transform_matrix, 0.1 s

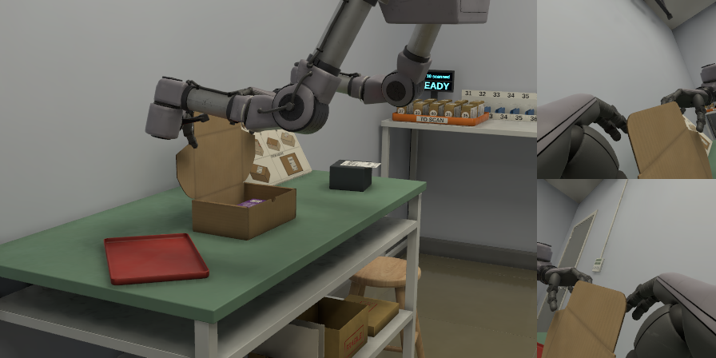R 561 -118 1108, 15 76 -63, 54 47 69, 74, tips 15 2 124, 25 91 126, 5 91 125, -11 40 66, -27 38 60. L 561 117 1108, 16 -76 -63, -54 47 -70, 74, tips 15 -2 125, 25 -91 126, 5 -91 125, -11 -40 66, -27 -38 59. Base. Camera -539 1656 1379, 49 -85 -21, -87 -50 0
right matrix: -0.827 0.543 0.147 0.561 0.446 0.473 0.760 -0.118 0.343 0.694 -0.634 1.108; gripper: 0.074; thumb: 0.015 0.002 0.124; index: 0.025 0.091 0.126; middle: 0.005 0.091 0.125; ring: -0.011 0.040 0.066; little: -0.027 0.038 0.060
left matrix: -0.824 -0.544 0.156 0.561 -0.453 0.469 -0.758 0.117 0.340 -0.695 -0.633 1.108; gripper: 0.074; thumb: 0.015 -0.002 0.125; index: 0.025 -0.091 0.126; middle: 0.005 -0.091 0.125; ring: -0.011 -0.040 0.066; little: -0.027 -0.038 0.059
base: 0.000 0.000 0.000

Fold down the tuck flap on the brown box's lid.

right matrix: -0.885 0.460 0.078 0.564 0.332 0.503 0.798 -0.115 0.327 0.732 -0.598 1.110; index: 0.024 0.092 0.126
left matrix: -0.882 -0.463 0.085 0.563 -0.338 0.496 -0.800 0.113 0.328 -0.735 -0.594 1.111; gripper: 0.075; index: 0.024 -0.091 0.126; middle: 0.005 -0.092 0.125
